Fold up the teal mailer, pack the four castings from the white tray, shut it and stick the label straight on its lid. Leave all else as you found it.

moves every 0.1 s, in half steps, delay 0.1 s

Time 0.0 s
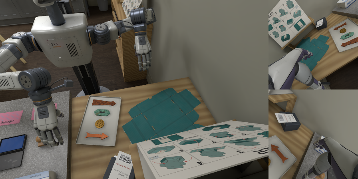C554 R428642302500600500521500402096t515488623i521606624m504606625r487607622l472604602e342614341 L509635395500600500479500598096t515512623i521394624m504394625r487393622l472396602e526622490

hold
R500498500 L500498500
R500490500e500492500 L500490500e500492500
R500480500e500480500 L500482500e500480500
R500470500e500470500 L500472500e500470500
R500464500e500462500 L500462500e498460501
R500456500e500458500 L500454500e501458497
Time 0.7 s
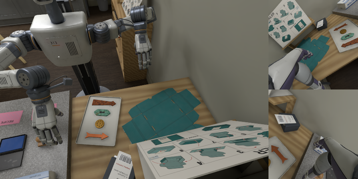C554 R428639302500600500521500402096t515488623i521606624m504606625r487607622l472604602e343611341 L509632395500600500479500598096t515512623i521394624m504394625r487393622l472396602e526619490

R500446500e501450502 L500446500e504454494
R500446500e501450502 L500446500e504456494
R500454500e500456500 L500454500e501458497
R500456500e500456500 L500456500e502458499
R500454500e500454500 L500456500e500454500
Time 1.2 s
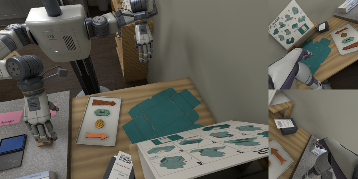C554 R428627302500600500521500402096t515488623i521606624m504606625r487607622l472604602e343600341 L509620395500600500479500598096t515512623i521394624m504394625r487393622l472396602e527609489

R500452500e500452500 L500454500e500454500
R500452500e500454500 L500452500e500454500
R500454500e500454500 L500454500e500454500
R500458500e500456500 L500456500e498456501
R500462500e500460500 L500460500e499460503
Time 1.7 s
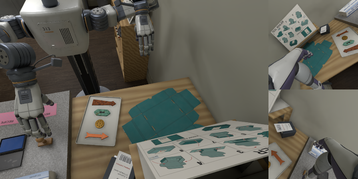C554 R428616302500600500521500402096t515488623i521606624m504606625r487607622l472604602e343589341 L509609395500600500479500598096t515512623i521394624m504394625r487393622l472396602e527598489

R500464500e500464500 L500464500e499462503
R500462500e500464500 L500464500e500464500
R500462500e500464500 L500464500e500464500
R500464500e500464500 L500464500e500464500
R500466500e499464498 L500464500e500464500
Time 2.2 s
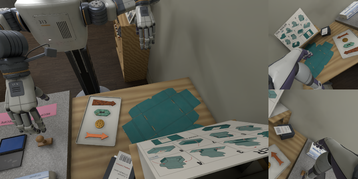C554 R428606302500600500521500402096t515488623i521606624m504606625r487607622l472604602e343579341 L509600395500600500479500598096t515512623i521394624m504394625r487393622l472396602e527589489

R500460500e499458498 L500460500e500458500
R500454500e500452500 L500454500e499452503
R500454500e500454500 L500454500e498452501
R500458500e500458500 L500456500e500456500
R500456500e500458500 L500456500e500458500
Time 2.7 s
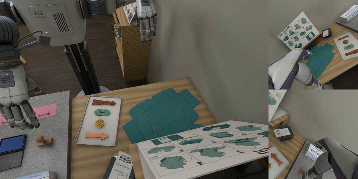C554 R428597302500600500521500402096t515488623i521606624m504606625r487607622l472604602e343569341 L510590395500600500479500598096t515512623i521394624m504394625r487393622l472396602e527578489

R500458500e500458500 L500460500e500458500
R500456500e500456500 L500458500e500458500
R500458500e500456500 L500456500e500456500
R500456500e500456500 L500456500e500456500
R500458500e500458500 L500458500e500458500
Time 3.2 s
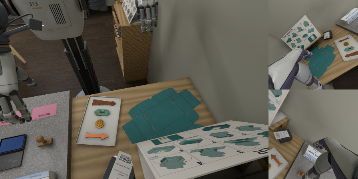C554 R428587302500600500521500402096t515488623i521606624m504606625r487607622l472604602e343559341 L509580395500600500479500598096t515512623i521394624m504394625r487393622l472396602e527568489

R500458500e500458500 L500458500e500458500
R500458500e500458500 L500458500e500458500
R500462500e500460500 L500462500e499458503
R500468500e499464498 L500468500e496458506
R500478500e497472499 L500478500e495464509
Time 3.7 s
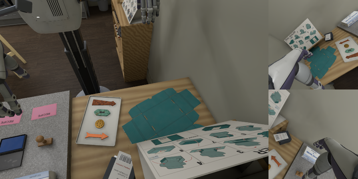C554 R428576302500600500521500402096t515488623i521606624m504606625r487607622l472604602e343549341 L509569395500600500479500598096t515512623i521394624m504394625r487393622l472396602e527558489

R500486500 L500486500
hold
L500498500
hold
hold
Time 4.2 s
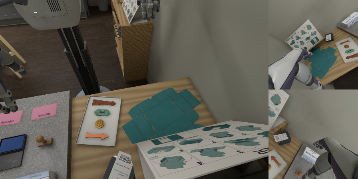C554 R428573302500600500521500402096t515488623i521606624m504606625r487607622l472604602e343545341 L509566395500600500479500598096t515512623i521394624m504394625r487393622l472396602e526553490

hold
hold
R503502503501500497500
R509508507506500493500
R518514516513500486500
R528518525520500476500e496522495
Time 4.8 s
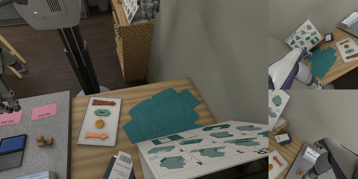C554 R429574303503600502521502402096t515488623i521606624m504606625r487607622l472604602e343546341 L509566395500600500479500598096t515512623i521394624m504394625r487393622l472396602e526553490

R537522536528502469500e490526496
R546522548536504461500e490532496
R554518560543506453500e490540496
R559510566553510447500e490552496
R561498572565512442500e488562497
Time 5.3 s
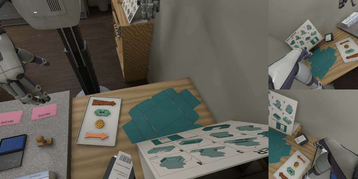C554 R441578314533590528522522405096t515488623i521606624m504606625r487607622l472604602e341553340 L509566395500600500479500598096t515512623i521394624m504394625r487393622l472396602e526553491

R557484573576516437500e480564500
R551466574586520435500e479568502
R541444565598524434500e476574506
R526426552609526434500e474584511
R511410530622528435500e472588516
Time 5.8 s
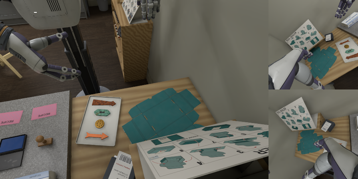C554 R455568333574528561532566432096t515488623i521606624m504606625r487607622l472604602e337568340 L509566395500600500479500598096t515512623i521394624m504394625r487393622l472396602e526553491

R494402507634528437500e472588521
R481402482639524439500e476588525
R474416463636522442500e480578526
R476436454627518446500e489570526
R478458448619516452500e498562525
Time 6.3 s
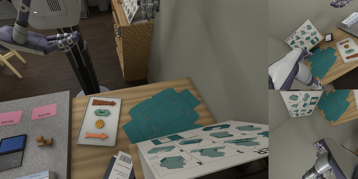C554 R453545331576441527561579500096t515488623i521606624m504606625r487607622l472604602e331587345 L509566395500600500479500598096t515512623i521394624m504394625r487393622l472396602e526553491

R481480445613514454500e504558524
R480500443612512457500
R479522440611510459500
R473542437613510459500
R471564441615512460500e508550529
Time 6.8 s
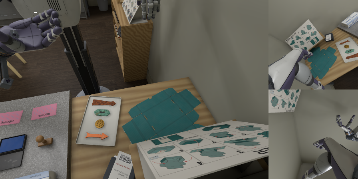C554 R446541312545431443586518547096t515488623i521606624m504606625r487607622l472604602e331600350 L509566395500600500479500598096t515512623i521394624m504394625r487393622l472396602e526553491

R470584450614512460500e505546528
R470602461612514461500e504544529
R470618471610516462500e506544530
R470628487607518465500e504540531
R470634502602518470500e504538531
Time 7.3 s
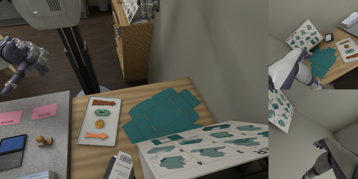C554 R439563301524490403586456526096t515488623i521606624m504606625r487607622l472604602e333611357 L509566395500600500479500598096t515512623i521394624m504394625r487393622l472396602e526553491

R469638520599522471500e503538532
R468636533594524475500e504536531
R470630547589526480500e504532529
R470622556583526485500e505528528
R469612565576528489500e505526528
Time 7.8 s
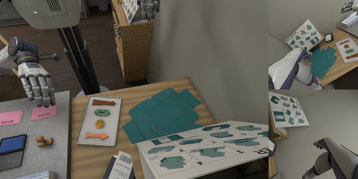C554 R430602308513566426570440460096t515488623i521606624m504606625r487607622l472604602e333620364 L509566395500600500479500598096t515512623i521394624m504394625r487393622l472396602e526553491

R469602570570528492500e505524526
R468590572563528495500e504522524
R468578572558526497500e503520523
R471566569551524502500e504518520
R473556564545520503500e505514517
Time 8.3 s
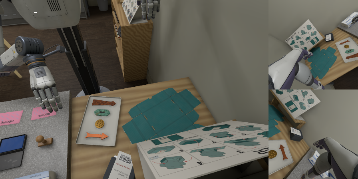C554 R422626327507595468552470420096t515488623i521606624m504606625r487607622l472604602e333626371 L509566395500600500479500598096t515512623i521394624m504394625r487393622l472396602e526553491

R476546560538518503500e503512516
R477536553532516504500e502510514
R479528544526514504500e505508511
R484522533519510505500e503506507
R488514523513508505500
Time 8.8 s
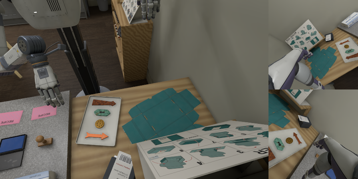C554 R417636341502600495541495409096t515488623i521606624m504606625r487607622l472604602e334629375 L509566395500600500479500598096t515512623i521394624m504394625r487393622l472396602e526553491

R493508514508504503500
hold
hold
R500500500
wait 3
L500500496499502498500
L501498487500504496500
L502498475501508491500
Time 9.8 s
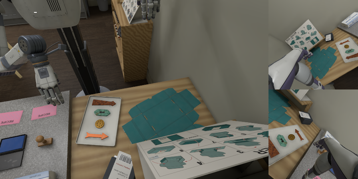C554 R415637344500600500538500408096t515488623i521606624m504606625r487607622l472604602e334630376 L509566395500600500479500598096t515512623i521394624m504394625r487393622l472396602e526553491

L503498466500512489500
L503498455499516487500
L501498445498518486500e526502439
L499498435497520482500e529506429
L495502426495522483500e527512419
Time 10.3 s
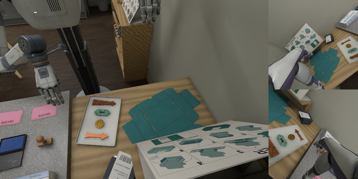C554 R415637344500600500538500408096t515488623i521606624m504606625r487607622l472604602e334630376 L510565386509600499490502599096t515512623i521394624m504394625r487393622l472396602e531553480

L492506419493524483500
L490510411493526483500
Re500500500 L487514408491526484500e518546399
L484522405491524489500e510562396
L482532406489522494500e500580398
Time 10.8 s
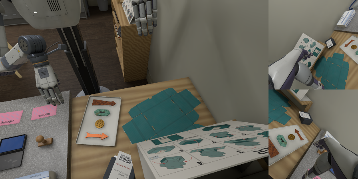C554 R415637344500600500538500408096t515488623i521606624m504606625r487607622l472604602e334630376 L509567366522597491510507599096t515512623i521394624m504394625r487393622l472396602e537560458

L482538408488520497500e490588404
L485548413488516498500e478598414
L487558419490510502500e468606420
L491572428492506506500e455616430
L495582437495502509500e443622444
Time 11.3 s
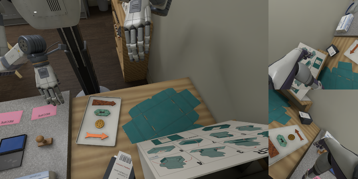C554 R415637344500600500538500408096t515488623i521606624m504606625r487607622l472604602e334630376 L505577344522595479525515596096t515512623i521394624m504394625r487393622l472396602e534581435

L499594446498498510500e434620456
L502606460500494511500e425618471
L505616472505492511500e419614484
L506622484507490512500e415606495
L505626496512488512500e412596503
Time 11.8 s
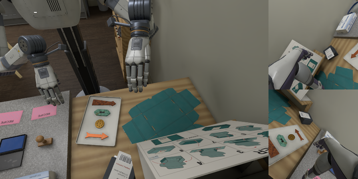C554 R415637344500600500538500408096t515488623i521606624m504606625r487607622l472604602e334630376 L504600332513597478522519596096t515512623i521394624m504394625r487393622l472396602e517610426

L503626507514486512500e413586511
L501622517515488511500e416572516
L499614524515488509500e424560521
L496604528515490509500e429550522
L495592528514490507500e439540519
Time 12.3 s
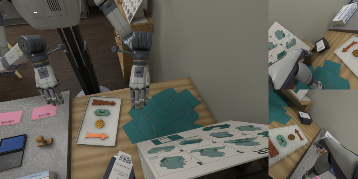C554 R415637344500600500538500408096t515488623i521606624m504606625r487607622l472604602e334630376 L505629334505599490511509599096t515512623i521394624m504394625r487393622l472396602e497630429

L494574527513492505500e451530517
L494558522510494504500e462522514
L495536515e475514508
L499518507503498501500
hold
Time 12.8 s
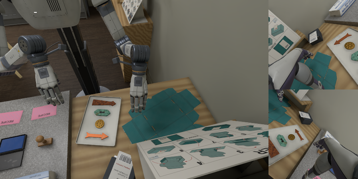C554 R415637344500600500538500408096t515488623i521606624m504606625r487607622l472604602e334630376 L503646340500600499504501600096t515512623i521394624m504394625r487393622l472396602e486637433

hold
hold
B500503500
B500512501
B499526501
B499539502
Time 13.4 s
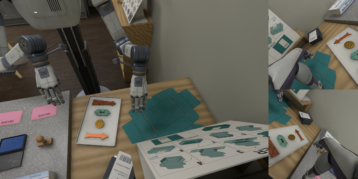C554 R416637344500600500539500408096t515488623i521606624m504606625r487607622l472604602e336630377 L504647340501600500504500600096t515512623i521394624m504394625r487393622l472396602e487637433

B499550502
L510504502 B499558503
B499563503
B499564503
B499561502
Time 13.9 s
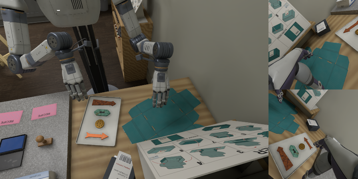C554 R444637351500600500539500408096t515488623i521606624m504606625r487607622l472604602e363630382 L532647348500600500503500600096t515512623i521394624m504394625r487393622l472396602e513637441

B500556502
B500547502
B499536502
B500524501
B500511500
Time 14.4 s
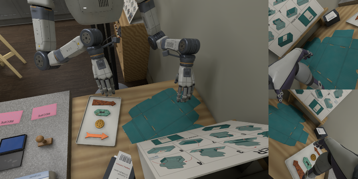C554 R473637358499600500540500408096t515488623i521606624m504606625r487607622l472604602e390630389 L561648356500600500502500600096t515512623i521394624m504394625r487393622l472396602e540637448

hold
hold
hold
hold
hold
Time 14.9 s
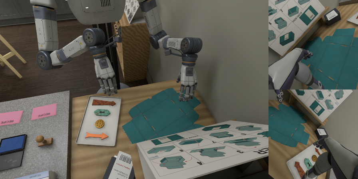C554 R474637358500600500540500408096t515488623i521606624m504606625r487607622l472604602e393630389 L562647356500600500502500600096t515512623i521394624m504394625r487393622l472396602e543637448

hold
hold
hold
hold
hold
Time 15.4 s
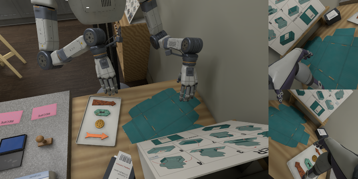C554 R475637358500600500540500408096t515488623i521606624m504606625r487607622l472604602e393630389 L562647356500600500502500600096t515512623i521394624m504394625r487393622l472396602e543637449

hold
hold
Li498500500m500512501r500507501l500501500
Li496500500m500543488r500533498l502518507
Li495500500m501559464r502562474l505549500
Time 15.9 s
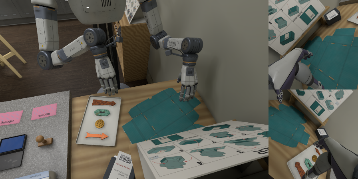C554 R475637358500600500540500408096t515488623i521606624m504606625r487607622l472604602e393630389 L563647356500600500502500600096t515512623i521394624m504396626r487394622l472396602e543637449

Lm502545454r502556453l507563475
Li498500500m502521464r503532451l505546452
Lm501505484l503518460
Lm501502493r500501490l501500479
Lm500500496l501500496
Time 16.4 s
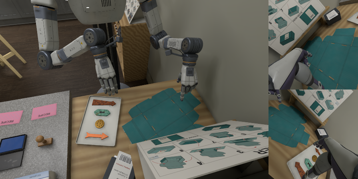C554 R475637358500600500540500408096t515488623i521606624m504606625r487607622l472604602e393630389 L563647356500600500502500600072t515512623i516395624m506456579r490460572l478463566e543637449

Rm500499500 Lm500500497r500500498l501500498
Ri498500500m500488501r500493501l500499501 Ll500500499
Ri496500500m500457488r500467498l502482507 Lr500500498
Ri495500500m501442464r502438474l505451500 Lr500500498l500499499
Rm502455454r502444453l507437474
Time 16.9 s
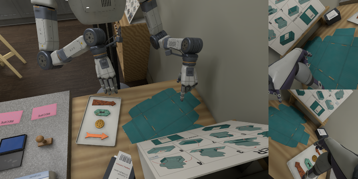C554 R475637358500600500540500408095t515488623i519606624m504590625r487596623l472600604e393630389 L563647356500600500502500600072t515512623i516395624m506456575r490460568l479462561e543637449

Ri498500500m502479465r503468451l505455452 Lr500499499
Rl503482461
Rm501498493r500499490l500499480
Rm500500495l501500497
R506516504503498501500t500510501i500490501m500500496r500501496l501501496 L506504499502494499500t500490501i500510501
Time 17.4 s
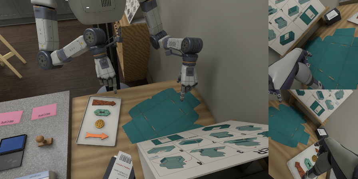C554 R475637358500600500540500408072t515488623i516605624m506544578r490540570l478538563e393630389 L563647356500600500502500600072t515512623i516395624m506456575r490460567l479461560e543637449

R515550511510496504500t500512501i500489501 L520510502507482497500t500493502i500507502m500500499r500500499l500500499
R528580519517494508500t500513501 L531516502511472495500t500495501
R533594521520492511500t500505500i500494500 L538520501513468495500t500491501i500509501
R534596523520492511500t500503501i500495501 L539522501513468495500t500480502i500521502m500500497r500500497l501499498
R530596520519492509500t500509501i500488501m500500498r500500498l500500499 L539520501512468493500t500499500i500502500m500500501r501500500l501500500
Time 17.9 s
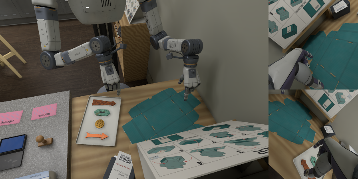C554 R478647361496600507542508410053t515500624i516594625m506544574r490540566l479539560e395633392 L567649357502600505490496599061t515505625i516401626m506456574r490460566l478461559e543637447

R528590519516494506500t500502500i500499500m500500501r501500500l500500501 L539520499512468493500t500490500i500509500m500500499r500500499l500500499
R519584514513496505500m500500501l500500501 L538520497512466493500t500510498i500488498m500500502r500500502l500500501
R510576509508496503500m500500501r500500501l500500501e503506512 L540522496512466493500l500500501
R501570502e491506510 L540522496512468493500r500500501
R491556499e485506511 L542524495513468495500
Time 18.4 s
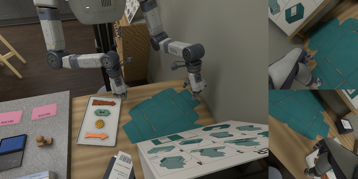C554 R484669365489597521546524414047t515504625i516590625m506544575r491540566l479539560e399635397 L576654357504599516463487592047t515496625i515411626m506456573r490460565l479461558e543636442

R482534499e481504510 L542528495513466495500t500501500
R478514499 L540536496512468493500
R473504498 L533544495510474493500
R472500496 L523554497507482495500
R472500496 L512570497
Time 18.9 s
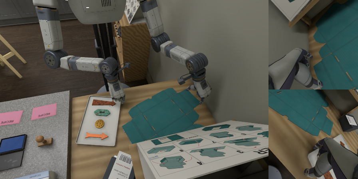C554 R480679365488597521547524415049t515503625i516590625m506544574r490540566l479539560e394636399 L587663356503596528437480575057t515502624i515404625m506456574r490460566l479461559e543633435

R471500497i499500500 L504566500
R471502497 L500542500500500500500
R475502498
Ri499500500 L498502501
hold
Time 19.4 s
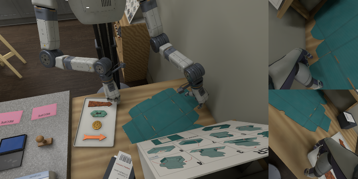C554 R474679365488597521547524415049t515503625i515591625m506544574r490540566l479539560e388636400 L588674356502596530434479572057t515502624i515404625m506456574r490460566l479461559e541634435

hold
hold
R515488500 L501500502502500499500
R532478497 L501500502502498499500
R547476482499500498500
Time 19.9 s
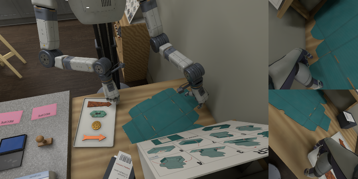C554 R474679365488597521547524415049t515503625i515591625m506544574r490540566l479539560e388636400 L588674356502595530434479572057t515502624i515404625m506456574r490460566l479461559e541634436

R548484460497498499500 L502502499
R551492437495496498500
R551494422494496496500
R551496415493496494500
R548498419493496494500e546472461
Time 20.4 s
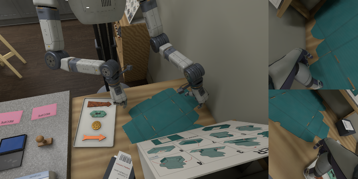C554 R485675354489598519549522415049t515503625i514591625m506544574r490540566l479539560e400633393 L588674356502595530433479572057t515502624i515404625m506456574r490460566l479461559e541634435

R533498449
R515498479
R501500497
hold
R498500501498500501500
